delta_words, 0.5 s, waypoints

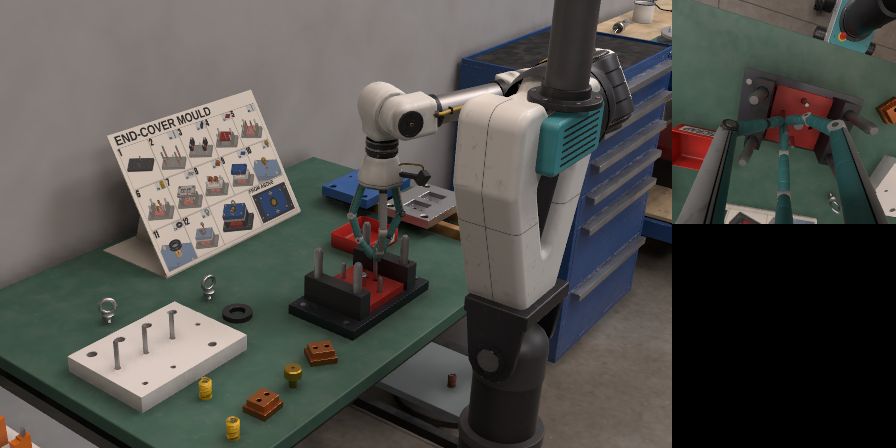R 98 792 1580, 0 100 0, -80 0 -60, 3, tips 0 -6 199, 7 5 199, -8 4 199. Base. Camera 1735, 1 42 91, 100 -3 0

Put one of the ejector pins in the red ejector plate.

R down 7 away 1 tipaway 0 close 3t500507498i487494495m514494494 B500499500
